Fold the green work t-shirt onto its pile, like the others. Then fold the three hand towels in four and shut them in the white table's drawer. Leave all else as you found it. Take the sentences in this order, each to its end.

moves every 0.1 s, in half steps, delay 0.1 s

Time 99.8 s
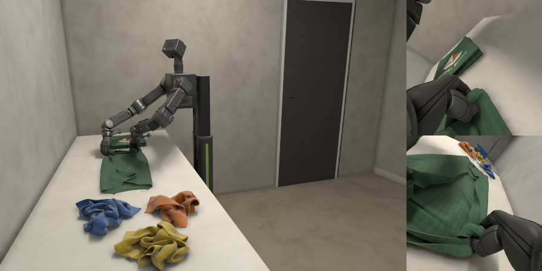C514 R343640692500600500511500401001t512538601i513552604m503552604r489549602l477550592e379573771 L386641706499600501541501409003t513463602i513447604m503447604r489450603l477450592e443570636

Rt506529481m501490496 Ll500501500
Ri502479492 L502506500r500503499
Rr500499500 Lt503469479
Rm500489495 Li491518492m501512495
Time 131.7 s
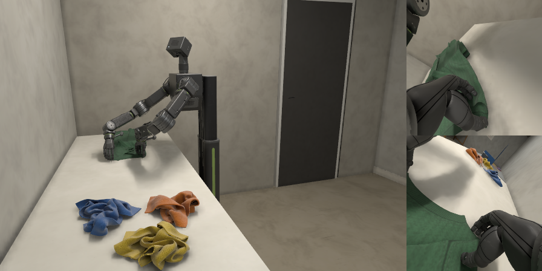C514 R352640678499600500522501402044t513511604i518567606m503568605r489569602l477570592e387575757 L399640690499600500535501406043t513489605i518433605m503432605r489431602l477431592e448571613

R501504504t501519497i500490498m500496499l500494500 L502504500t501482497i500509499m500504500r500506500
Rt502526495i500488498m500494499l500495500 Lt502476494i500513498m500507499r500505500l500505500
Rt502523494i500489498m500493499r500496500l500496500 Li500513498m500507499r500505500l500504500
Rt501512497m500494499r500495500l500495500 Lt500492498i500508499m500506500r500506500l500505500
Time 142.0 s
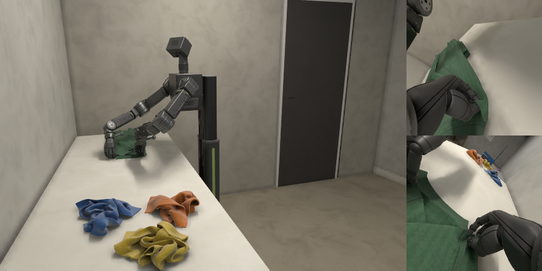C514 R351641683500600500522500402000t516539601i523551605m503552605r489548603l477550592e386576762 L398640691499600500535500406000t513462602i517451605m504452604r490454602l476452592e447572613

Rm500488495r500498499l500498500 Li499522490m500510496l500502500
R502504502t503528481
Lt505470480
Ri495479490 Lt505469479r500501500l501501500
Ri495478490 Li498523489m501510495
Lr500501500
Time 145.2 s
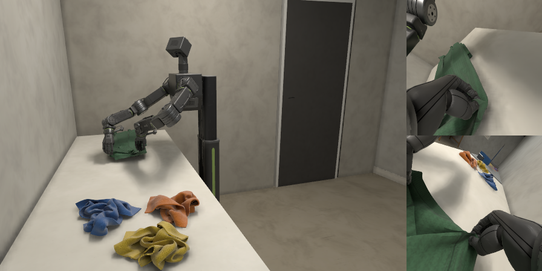C514 R356629667500600500519500402000t514541600i516553605m502550604r489546602l477548592e385572753 L403629677501600500535499406000t513460601i518450606m503454604r489457603l477456592e457561603

hold
R501486506 L501488506498500500500
R500474508 L500476508
R498456513498500500500 L499458515496498499500
R496440519496502499500 L498444521496498499500
R493426528494502499500e476476543 L495428527494500499500
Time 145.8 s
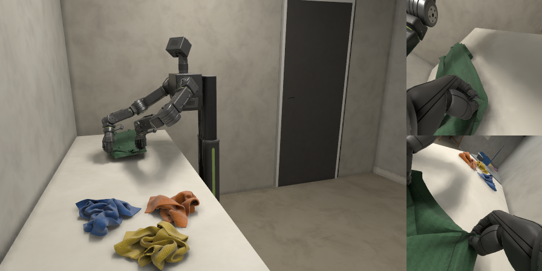C514 R356626668500600499519499402000t514541600i516553605m502550604r489546602l477548592e384571755 L403626678501600499535498406000t513460601i518450606m503454604r489457603l477456592e456561603

R492416534493502497500i501476489 L495416536494500499500
R490412541493500497500 L492410544491500498500
R488410545491500498500 L489408551489500496500
R486414552491500498500 L487410558487500494500e416472530
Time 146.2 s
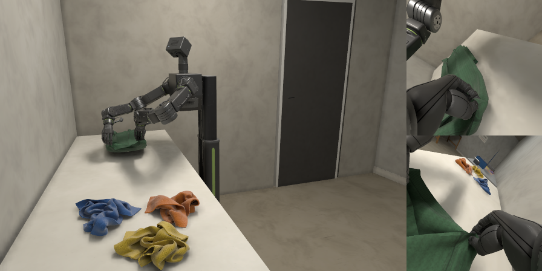C514 R354613672500600496518496402000t514541600i517553605m502550604r489546602l477548592e381567763 L402613682502600495536495407000t513460601i518450606m503454604r489458603l477456592e451558604

R484416556491500498500 L482412565485500495500
R482424563489500498500 L481418569484500493500
R482430565489500498500 L479424573484500493500e394454563
R481438569489500498500 L478430578482500493500e391430570
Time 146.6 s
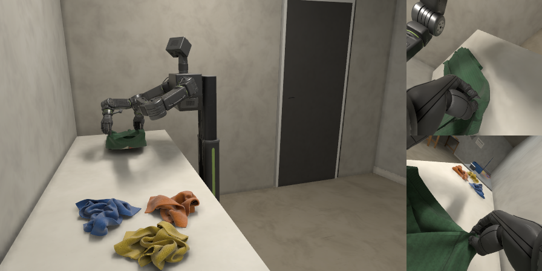C514 R351599681501600491518490402000t515541600i517553605m502549604r489546602l477548592e378563773 L399599692505599487535486408000t513460601i518450606m503454604r490458603l477456592e437553610

R481444569489500496500 L479436581482500493500e393408580
R482454565489500496500 L480448577482500493500e408410581
R483462558489498498500 L483458569485500495500e426414580
R488472545491498498500 L486468556487500496500e447432563
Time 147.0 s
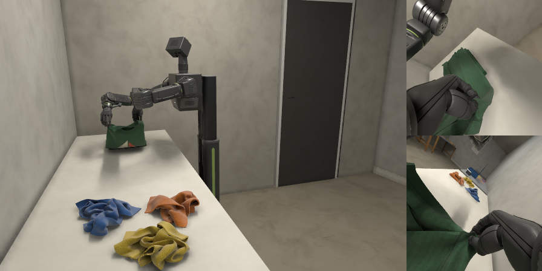C514 R348590692503599484517484403000t515541600i517553605m502549604r489546602l477548592e378561784 L395588705509597477535475409000t513459601i518450606m503454604r490458603l477456592e419540622

R492480532 L491478540491500498500e463454552
R496488519 L496486523e481472530
Le488488512
L502498502500500500500
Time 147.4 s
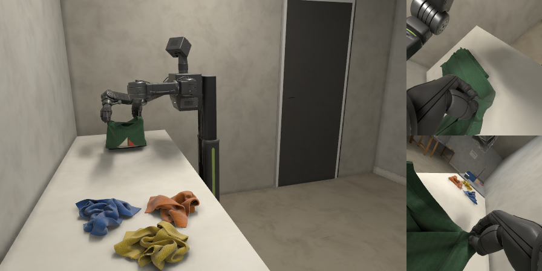C514 R346586698504598480518480404000t515541600i517553605m502549604r489546602l477548592e379561789 L393584712511595471534469411000t513459601i518450606m503454604r490458603l477456592e412531631

L502498500
hold
hold
hold
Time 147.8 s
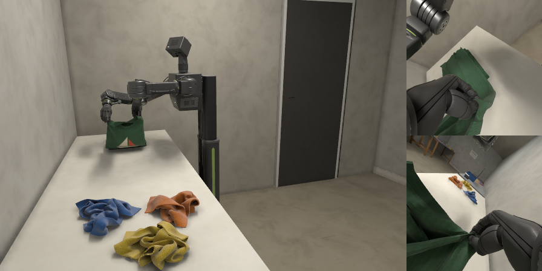C514 R346586699504598480518480404000t515541600i517553605m502549604r489546602l477548592e379560789 L393583713511595471534469411000t513459601i518450606m503454604r490458603l477456592e412530632

hold
R504498497 L503500495
hold
R504498497
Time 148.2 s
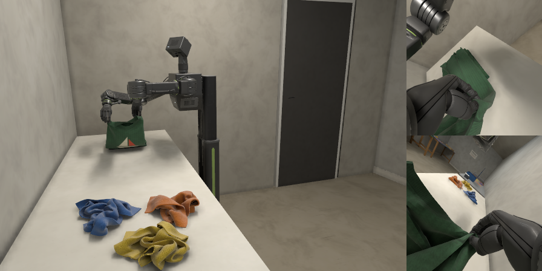C514 R346586699504598480518480404000t515541600i517553605m502549604r489546602l477548592e379560789 L393583713511595471534469411000t513459601i518450606m503454604r490458603l477456592e412530632

hold
hold
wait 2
B500498500
B500491500
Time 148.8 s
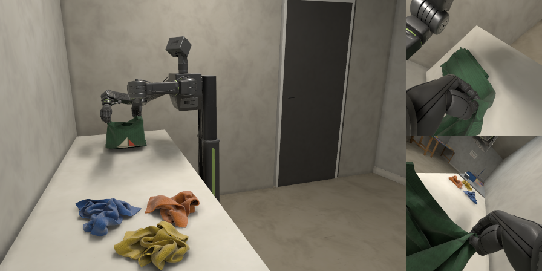C514 R346586698504598480518480404000t515541600i517553605m502549604r489546602l477548592e379560789 L393584712511595471534469411000t513459601i518450606m503454604r490458603l477456592e412530632

B500481500
R501500506 B501470500
B501460500
R500500508498502500500 B501452500
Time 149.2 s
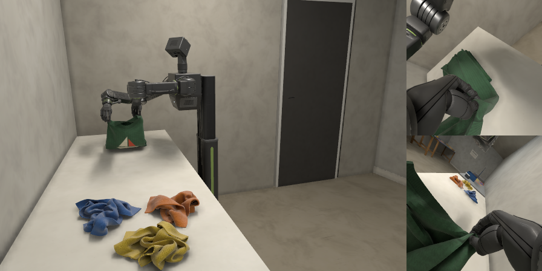C514 R343586706504598481518480404000t515541600i517553605m502549604r489546602l477548592e377560796 L391584720511595471534469411000t513459601i518450606m503454604r490458603l477456592e410530639

B500447500
B501442500
B501438499
Lm501509496 B501437499
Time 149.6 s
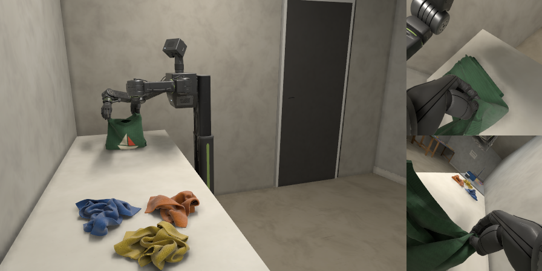C514 R336586729503598480517480404000t515541600i517553605m502549604r489546602l477548592e370561817 L383584743511595471534469411000t513459601i518450606m503454604r490458603l477456592e403530660

B501437500
B501439500
Lt505471480 B501443500
Li498525488 B500449500
